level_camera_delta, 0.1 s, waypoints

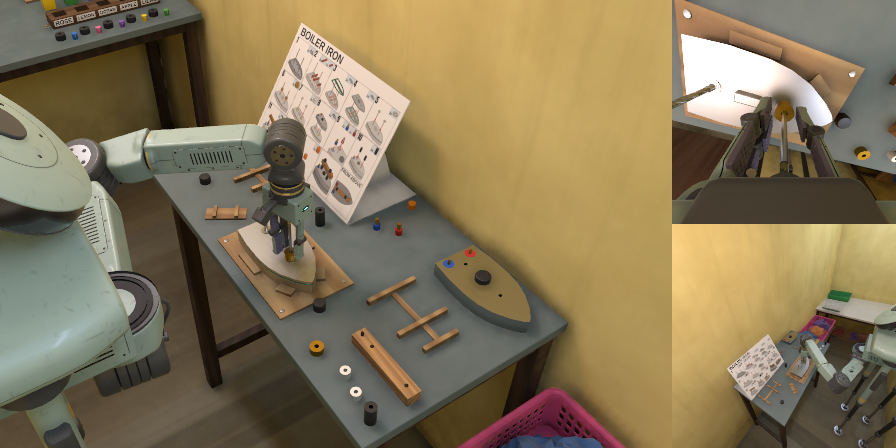R -87 952 998, 0 100 0, 78 1 -63, 31. Base. Camera 1023, 0 67 75, 100 0 0

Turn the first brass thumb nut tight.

R501501500501419499500 B500499500
